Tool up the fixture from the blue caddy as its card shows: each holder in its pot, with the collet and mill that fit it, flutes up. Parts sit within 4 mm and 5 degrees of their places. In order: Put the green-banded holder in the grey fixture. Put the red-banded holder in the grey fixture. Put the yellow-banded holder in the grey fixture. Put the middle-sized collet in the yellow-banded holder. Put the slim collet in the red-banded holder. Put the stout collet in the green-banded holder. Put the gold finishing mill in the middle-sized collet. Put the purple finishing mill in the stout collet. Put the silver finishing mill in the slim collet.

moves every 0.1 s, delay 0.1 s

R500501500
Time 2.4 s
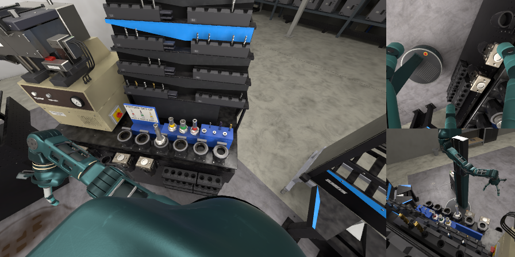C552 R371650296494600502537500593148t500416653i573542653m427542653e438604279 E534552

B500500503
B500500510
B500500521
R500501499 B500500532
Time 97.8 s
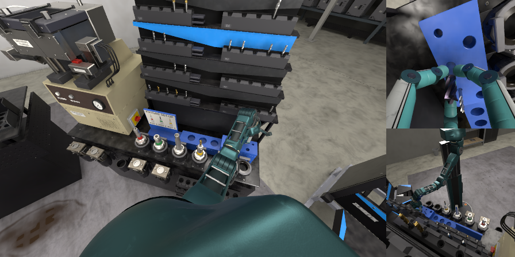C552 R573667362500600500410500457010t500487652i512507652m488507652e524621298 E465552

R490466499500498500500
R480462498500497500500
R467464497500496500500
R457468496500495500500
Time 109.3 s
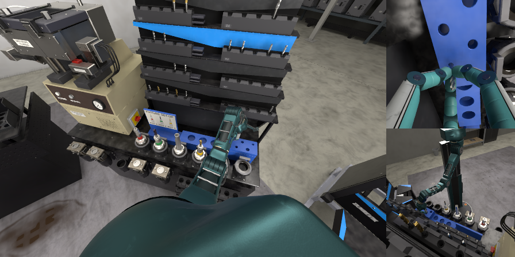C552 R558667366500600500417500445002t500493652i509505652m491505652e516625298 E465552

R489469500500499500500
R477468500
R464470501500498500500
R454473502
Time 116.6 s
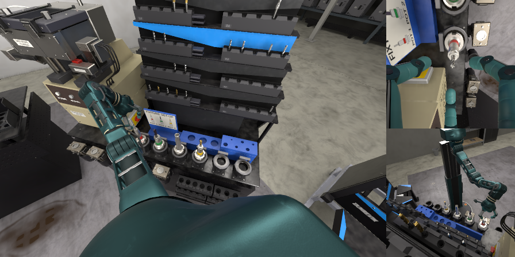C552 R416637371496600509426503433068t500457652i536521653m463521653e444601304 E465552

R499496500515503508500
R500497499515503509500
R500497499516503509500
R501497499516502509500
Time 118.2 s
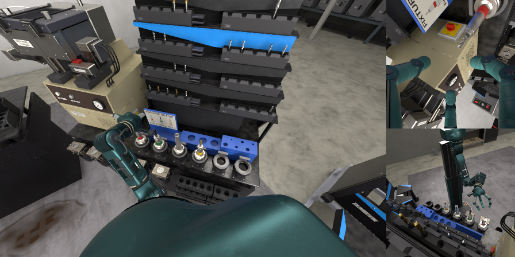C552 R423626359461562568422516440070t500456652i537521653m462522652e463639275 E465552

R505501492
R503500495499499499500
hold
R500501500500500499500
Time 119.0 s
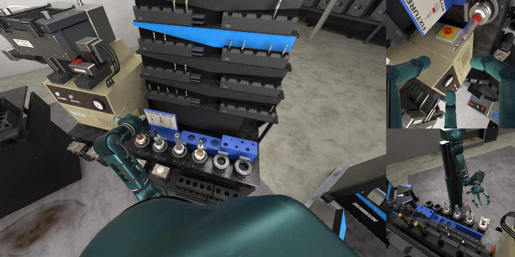C552 R425625355462564566424518438070t500456652i537521653m462522652e464640273 E465552

hold
hold
hold
hold
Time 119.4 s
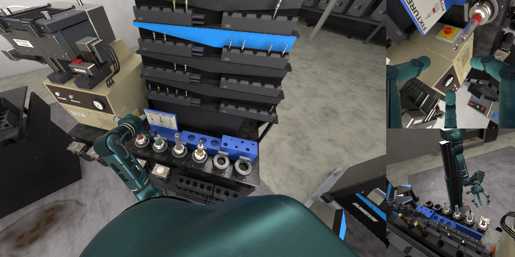C552 R425625355462564566423518438070t500456652i537521653m462522652e464640273 E465552

hold
hold
hold
hold
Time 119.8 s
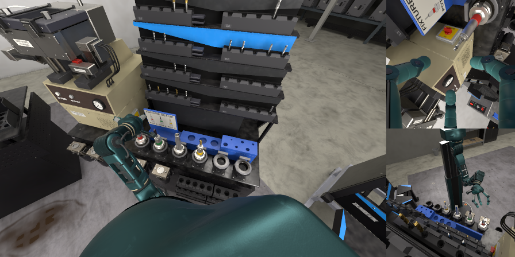C552 R425625355462564566423518438070t500456652i537521653m462522652e464640273 E465552

done
